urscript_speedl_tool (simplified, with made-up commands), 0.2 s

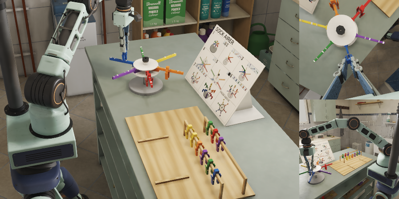R -113 938 1845, -2 100 0, -38 0 -93, 14. Base. Camera 1980, 0 55 83, 100 0 0

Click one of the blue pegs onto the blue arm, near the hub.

speedl(in_tool([-0.002, -0.001, 0.105, 0.01, -0.03, 0.00]), a=5)
rq_move(255)
set_base([0.000, 0.000, 0.00])
